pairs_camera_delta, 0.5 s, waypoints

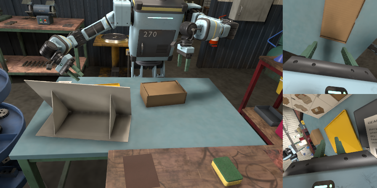R -346 -97 1009, 71 67 20, -67 57 47, 32. L 240 -157 1044, -3 89 45, -26 -44 86, 80. Base. Camera 627, 6 -84 -53

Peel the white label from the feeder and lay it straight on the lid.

R: position x=-162 y=-57 z=+48 rotation rx=+5.9 ry=+25.7 rz=+10.3 | L: position x=+0 y=+0 z=+0 | base forward=+0 left=+0 turn_left=+0.0
